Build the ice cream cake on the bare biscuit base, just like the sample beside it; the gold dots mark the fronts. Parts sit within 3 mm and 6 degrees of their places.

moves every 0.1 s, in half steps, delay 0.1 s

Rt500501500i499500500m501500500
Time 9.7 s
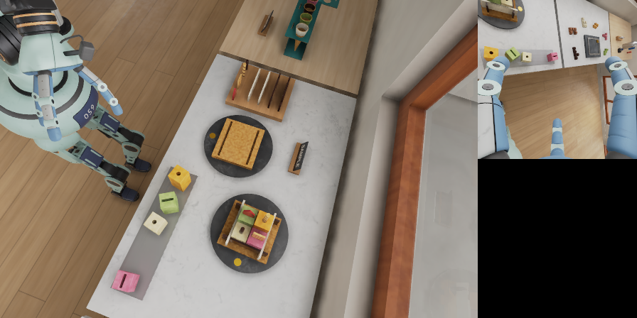C565 R428619323517573434420470447142t500418647i571541647m429541647e349557416

R506500506500492506500t500512500i490494500m510494500
R515500515497478514500
R524502524494462526500t500510499i491495499m509495499
R530508528491448537500t500507499i491495499m509495499
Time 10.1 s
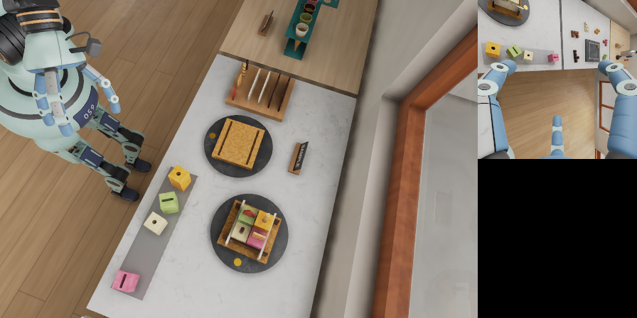C565 R430619325519573435429464439125t500429647i561535647m439535647e349557416

R532516530489440545500t500506500i490495500m510495500
R532518530489438549500t500506500i490494500m510494500
R530520528491436549500t500506500i489494500m511494500
R528522528491436549500t500507500i490494500m510494500
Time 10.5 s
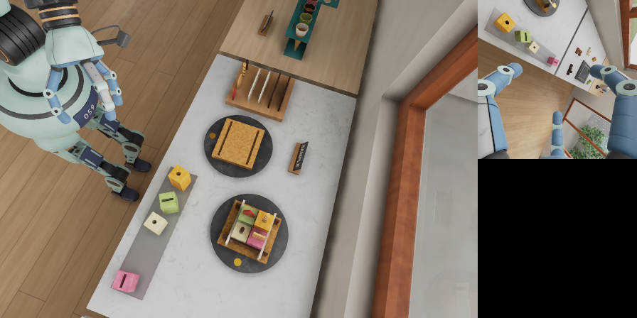C565 R438623332521576439486440421100t500438646i549528647m451528647e350557412

R528522528489434549500t500508500i490494500m510494500
R528524528489434549500t500508500i490494500m510494500
R528526526489436547500t500509500i490494500m510494500
R528526526489434547500t500509500i490494500m510494500
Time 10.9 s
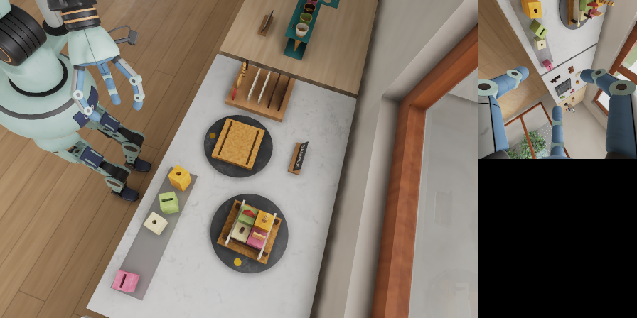C565 R443628338521579443539439431079t500446646i538522647m462522647e353557409

R528526526489432547500t500510500i490494500m510494500
R528524526491434547500t500512500i489494500m510494500
R528526528491434547500t500512500i489494500m511494500
R528528528489432545500t500512500i489494500m511494500
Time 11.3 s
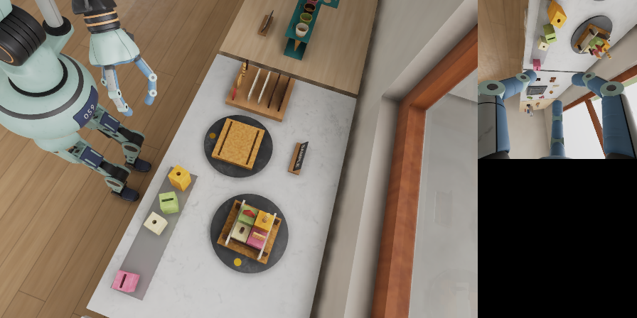C565 R450633343519582447585459467052t500459647i527515647m473516647e359557405

R528530526489432543500t500512500i495497500m506496500
R528530526491432545500t500512500i495497500m505497500
R526530526491432545500t500512500m503498500
R528530526491432543500t500502499i494497498m506497498
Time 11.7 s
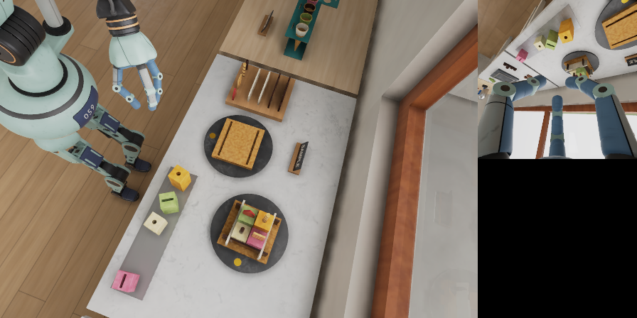C565 R456640349517585450598491518029t500474647i519511647m482511647e366557403

R528532526493432544500t500504498i490494496m510495496
R528532526493432544500t500502499i498499499m502499499
R528534526493430544500t500506499i496497498m504498498
R526536526493430544500t500508498i494496497m506496497
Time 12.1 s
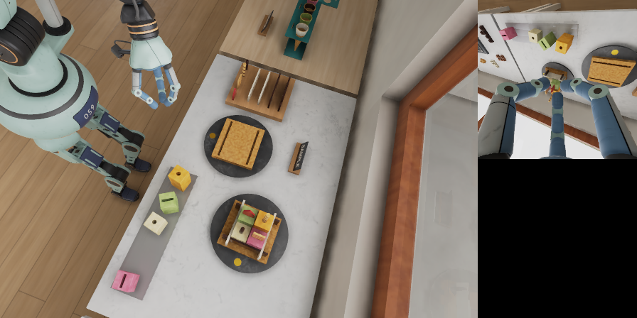C565 R462647355513587453574523563016t500480645i512507645m488507645e374558401

R526538528493430542500t500498501i502501501m498501501
R528538528495430542500t500501500i499500500m500499500
R530538526495430542500t500497502i508504503m492504503
R528540526495430542500
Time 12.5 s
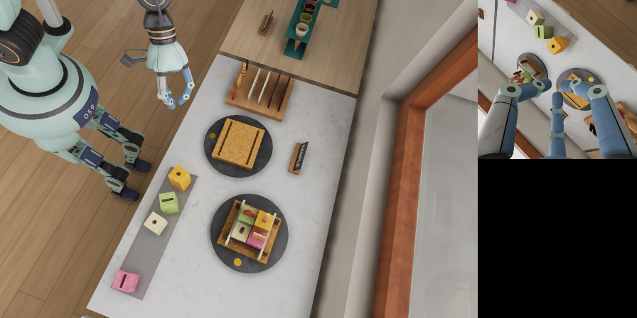C565 R469657361507589455513544589013t500482645i511507644m488506644e387562400

R528544528497430542500i505503502m495503502
R528546528497432542500
R530548528497430542500
R530552528499430542500
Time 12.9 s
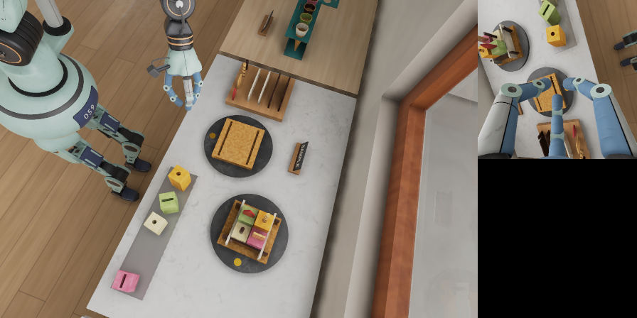C565 R474665367502590455461542582021t500481646i516509646m484509646e396565400

R530558528501432542500
R530564528501434542500
R530572528503436540500
R530582528503442538500
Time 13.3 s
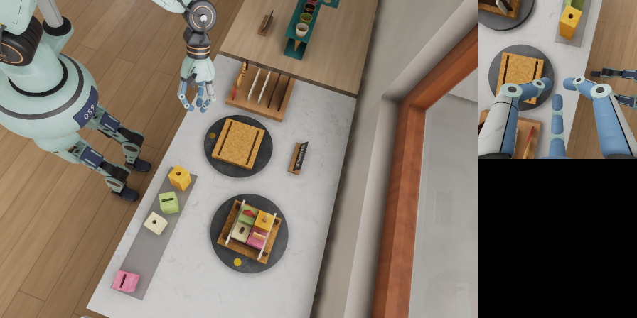C565 R482681374495590456412517545021t500481646i516509646m484509646e413576402

R524580524502456530500
R517568517503474520500
R509542511501488510500
R504516502
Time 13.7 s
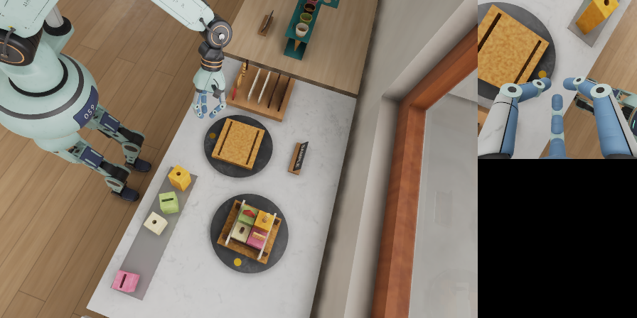C565 R486694377489589456403500525022t500481646i516509646m484509646e423584403

R500502500
hold
hold
B501501500
B503504499
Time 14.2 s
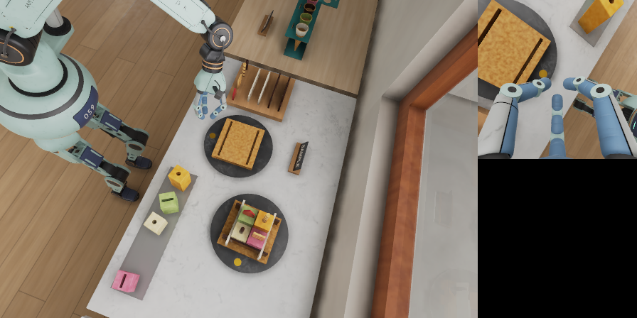C565 R486695378489589456403500524022t500481646i516509646m484509646e424586404

B505509498
B508514497
B511517497
B514521496
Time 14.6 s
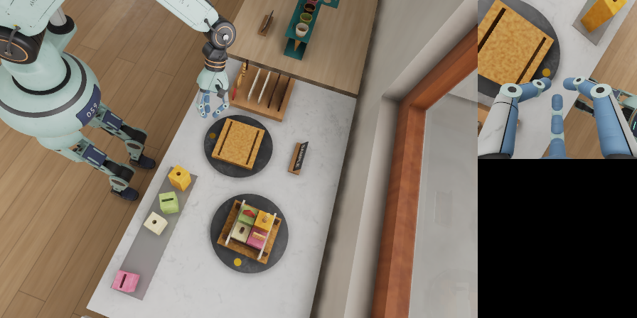C565 R489695380489589456403500525022t500481646i516509646m484509646e427586406

B516525495
B518528494
B519531494
B520532494
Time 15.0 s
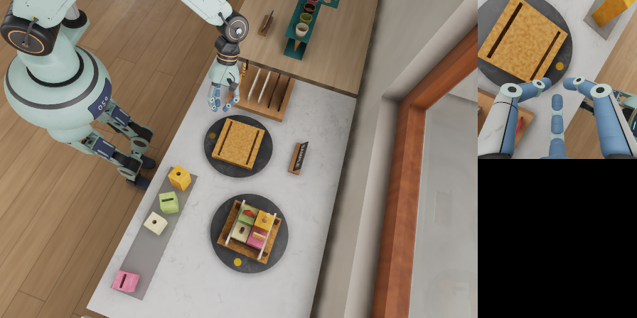C565 R497695386488589456403500526022t500481646i516509646m484509646e436586414

B522534493
B524536492
B524537492
B524538493
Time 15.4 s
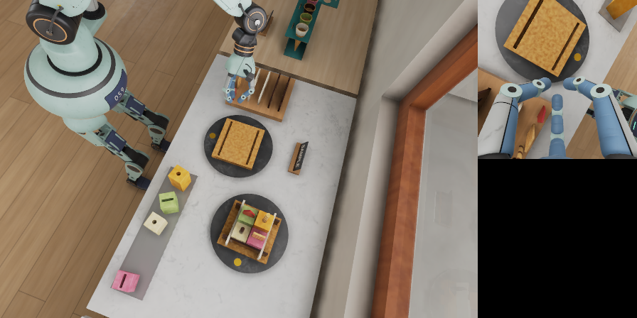C565 R510695396487589456404500528022t500481646i516509646m484509646e450586424

R498500500 B524538493
B523536493
B522535493
B522534493
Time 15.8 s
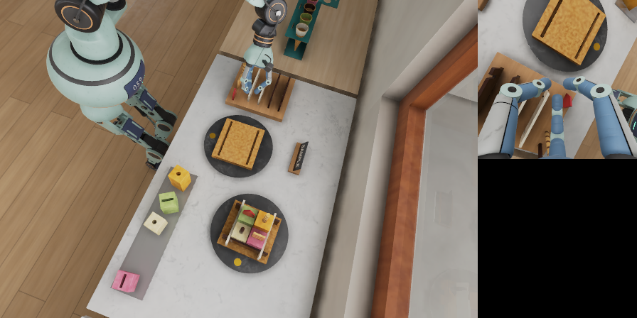C565 R526695407486589456405500530022t500481646i516509646m484509646e468586438

B521532493
B519529494
B516526495
B514523496
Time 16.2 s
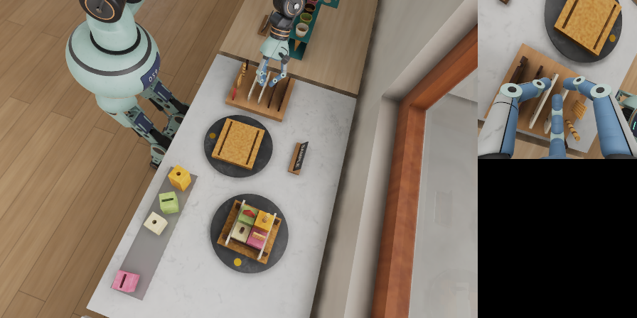C565 R537695414485589457405500532022t500481646i516509646m484509646e477586445

B512519496
B510515497
B507511498
B504507498
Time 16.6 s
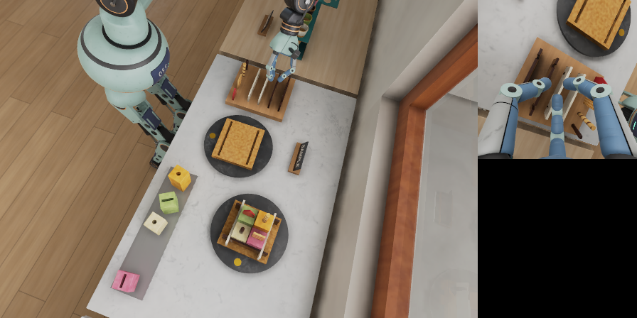C565 R544695419485589457406500533022t500481646i516509646m484509646e485586451

hold
hold
hold
hold
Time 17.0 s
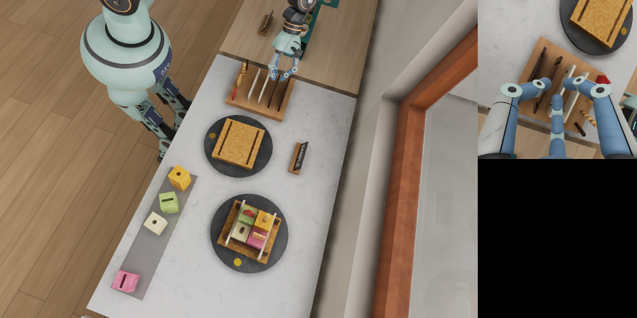C565 R545695420485589457406500534022t500481646i516509646m484509646e487586452

hold
R504518506
R505532508
R506524506
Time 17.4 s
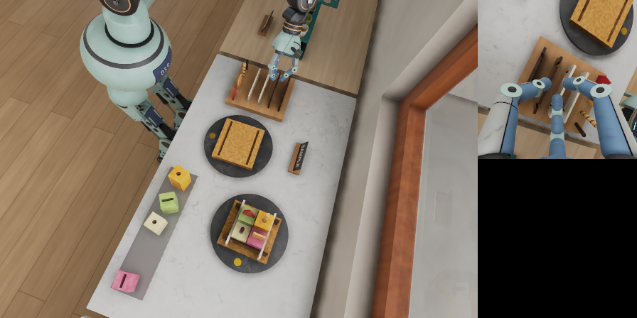C565 R545697420485589457406500534022t500481646i516509646m484509646e487586452

hold
hold
hold
R500518500500498500500
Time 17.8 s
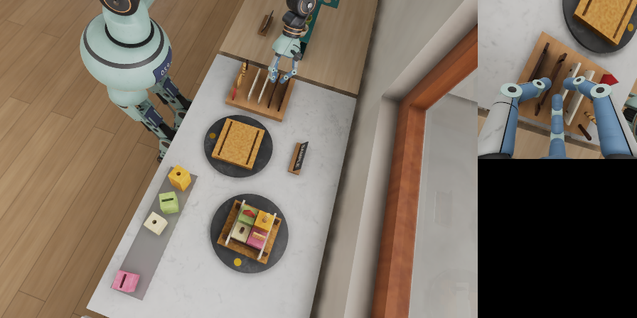C565 R546700421485589457406500534022t500481646i516509646m484509646e489588452

R500536502
R500548502
R500552500
R500542500
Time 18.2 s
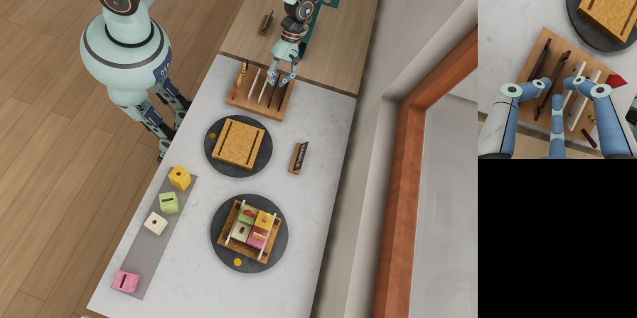C565 R546708421485589457406500533022t500481646i516509646m484509646e493593452

R500528500
R500512500
hold
hold
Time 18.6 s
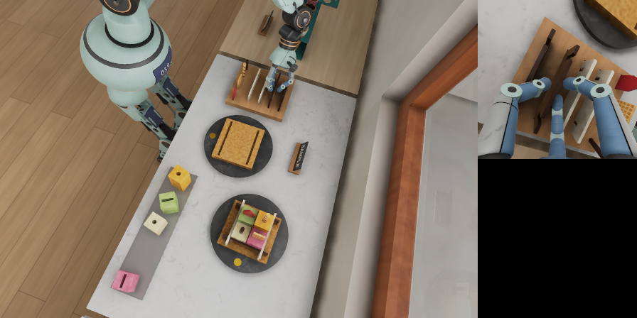C565 R546713421485589457406500533022t500481646i516509646m484509646e495595452

Rt500505500i496498500m504498500
hold
Ri496498500
Rt500505500i496498500m504498500
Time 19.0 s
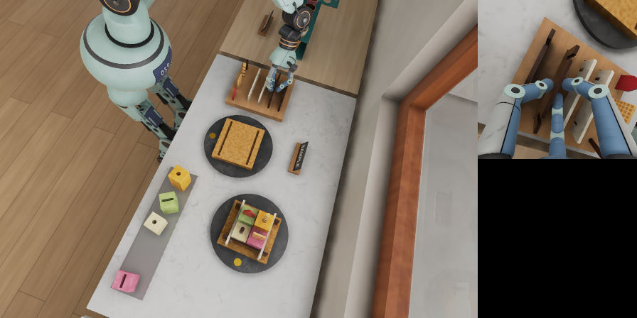C565 R546713421485589457405500533014t500485646i513508646m487508646e495595452

Ri496498500m504498500
Rt500502500i496497500m504498500
Rt500499500i500499500m504497500
Rm505497500
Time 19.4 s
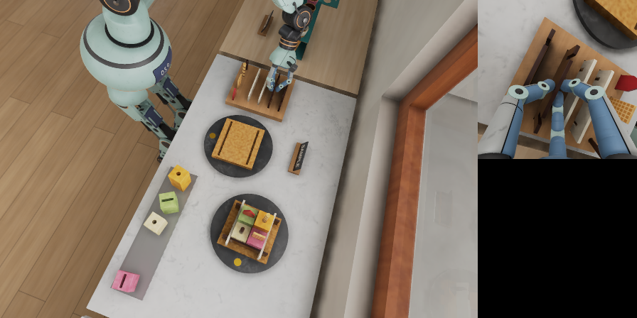C565 R546713421485589457405500533009t500487647i510506647m490507647e495595452

Rm505496500
Rm505496499
Rt500505498i495497498m504496497
Rt500509496i490495495m508494494
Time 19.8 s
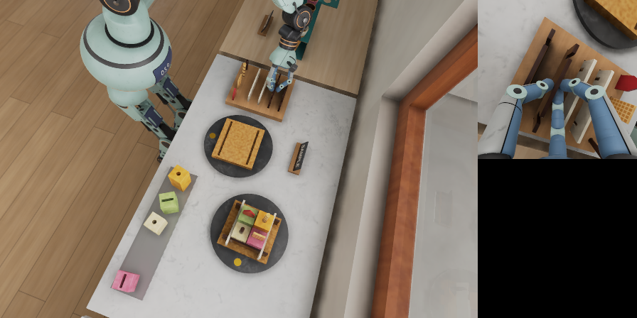C565 R546713421485589457405500533007t500485647i511506647m494505648e495595452

Rt500512494i487493492m511492491
R500494500i490494494
R500488500i490494494m511492492
R500478500
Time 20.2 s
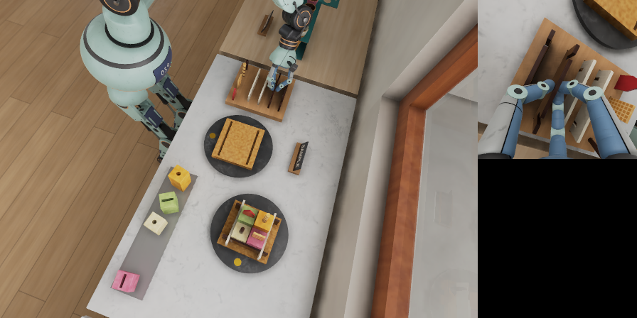C565 R546712421485589457405500533002t500487646i507505645m495504646e494595452

R500468500
R500460500
R500462500
R500476500
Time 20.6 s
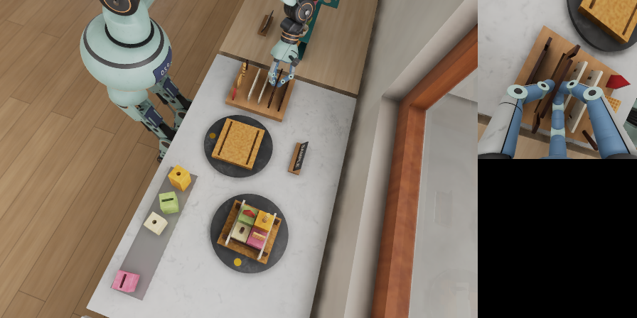C565 R546704421485589457405500533002t500487646i507505645m495504646e491590452

R500492500
hold
hold
R485492485500500498500
R466486466498500494500
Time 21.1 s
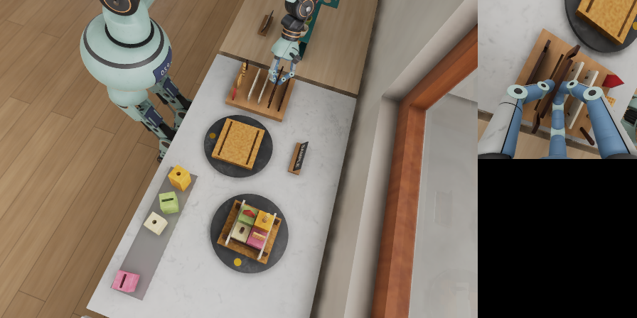C565 R546703421485589457406500533002t500487646i507505645m495504646e490590452

R446482444495500488500
R429484429493500483500
R421488422493498481500
R419490418493498479500
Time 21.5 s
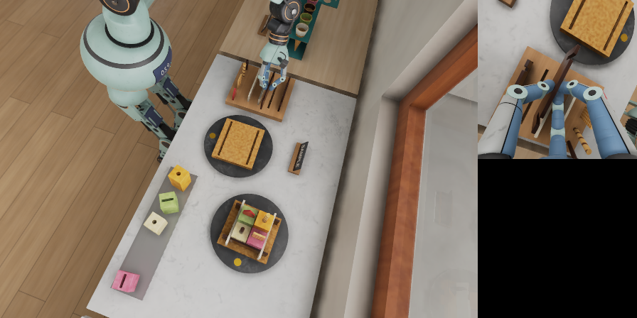C565 R533699408494588453406511532002t500487646i507505645m495504646e478578446

R418492416492498477500
R417496418492498477500
R423500425491498479500
R427500427491500481500
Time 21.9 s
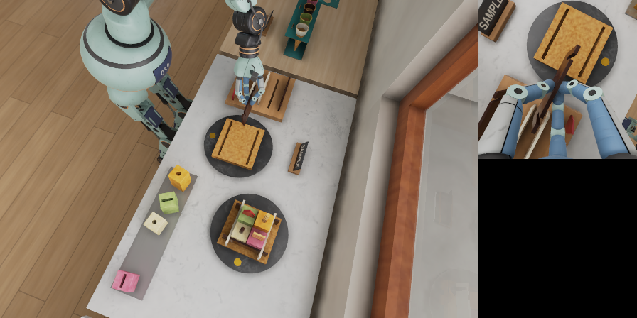C565 R515698390510585449409528529002t500487646i507505645m495504646e465571440

R433502431493500481500
R436506435493498481500
R446514444493498483500
R464522463495498490500
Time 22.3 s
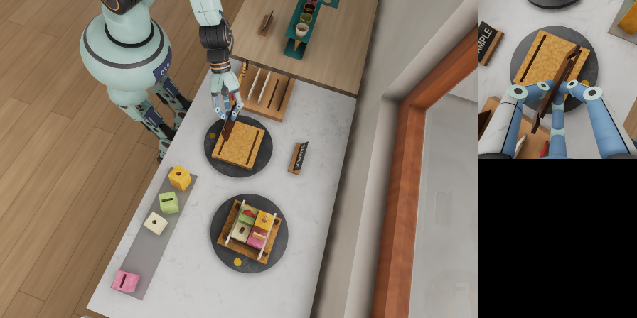C565 R502699377521581445413541527002t500487646i507505645m495504646e460570435

R483524481496500494500
R495514492
hold
hold
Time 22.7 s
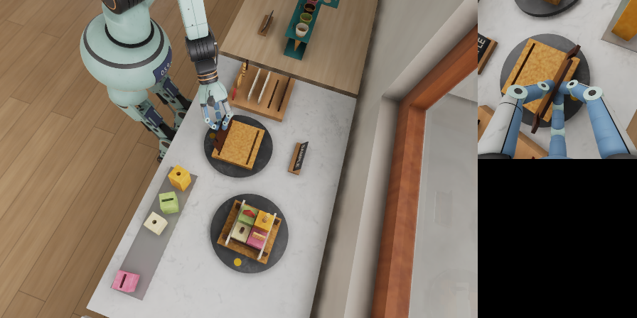C565 R497703371525578443415546526002t500487646i507505645m495504646e461572429

hold
R502512502
R500524504498498500500
R500530502
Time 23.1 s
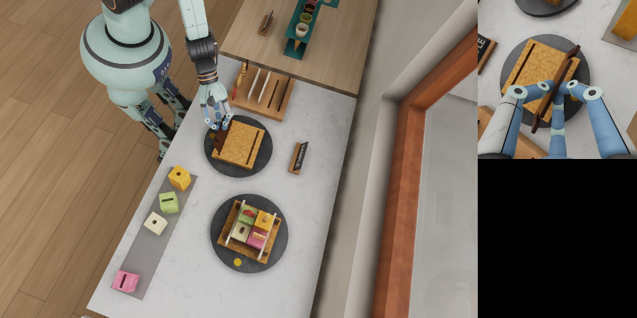C565 R497704372525578443415546526002t500487646i507505645m495504646e462573429

R500528500
R498518500
R496510502
R498504502502500502500
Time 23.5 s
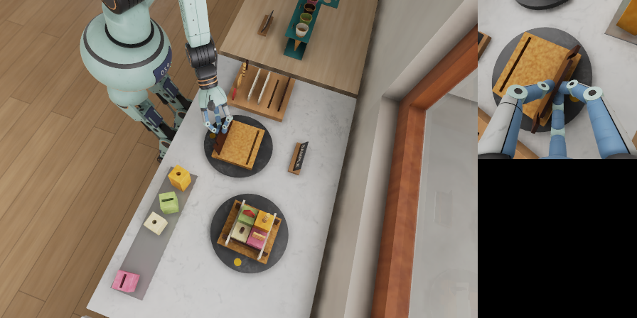C565 R497710372526578443415546525002t500487646i507505645m495504646e466577425

R500504500502500506500
R504500496505500516500
R508498495508500525500
R512496499508500525500
